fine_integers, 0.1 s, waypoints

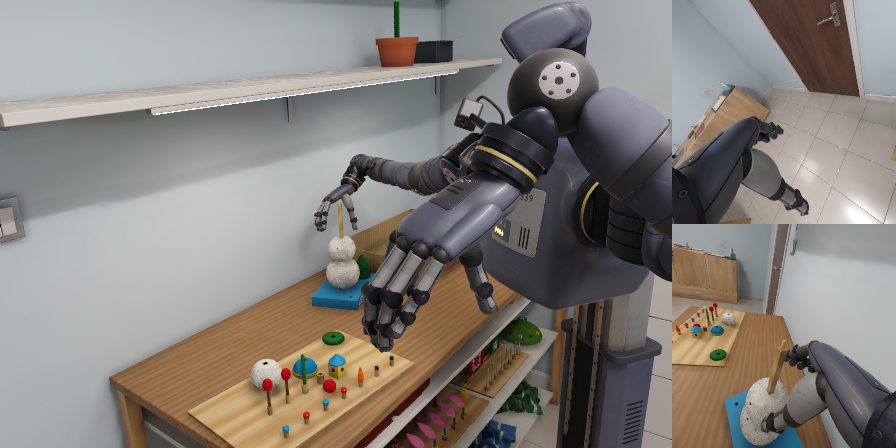R 203 -730 979, 10 44 -89, 98 9 16, 89, tips 15 -5 124, 21 99 125, 4 98 126, -13 99 122, -27 97 106. L 471 351 1249, 0 0 -100, -100 0 0, 96, tips 15 12 123, 21 -106 124, 4 -106 125, -13 -107 122, -28 -104 102. Camera 694 764 1489, -29 -91 -30, -95 32 -5
20318,-73010,97950,-18842,-21479,-5977,8897,1497,-547,12419,2116,9857,12539,432,9843,12551,-1253,9918,12170,-2736,9660,10626,47055,35090,124862,22214,-22207,2,9600,1508,1204,12307,2108,-10568,12423,400,-10621,12530,-1251,-10690,12154,-2811,-10438,10221

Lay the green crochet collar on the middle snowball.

20343,-73014,97950,-18869,-21479,-5974,8469,1494,-699,12418,1916,10107,12539,432,8143,12101,-1253,8968,12070,-2759,9529,10664,47103,35119,124807,22215,-22204,3,9600,1508,1204,12307,2108,-10568,12423,400,-10621,12530,-1251,-10690,12154,-2811,-10438,10221
